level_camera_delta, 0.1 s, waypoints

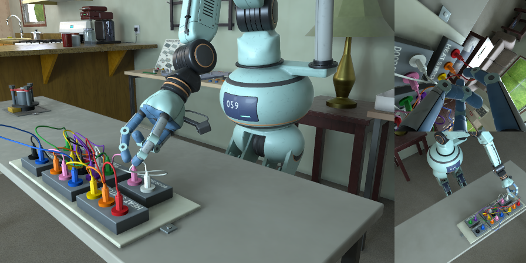R -119 239 626, -45 70 -56, -48 -71 -51, 24, tips 0 28 102, 13 8 147, -14 8 147. Base. Camera 1068, 0 28 96, 100 1 0

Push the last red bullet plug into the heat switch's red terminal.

R507470554521481518499t500500500i501500500m500500500 B500500500
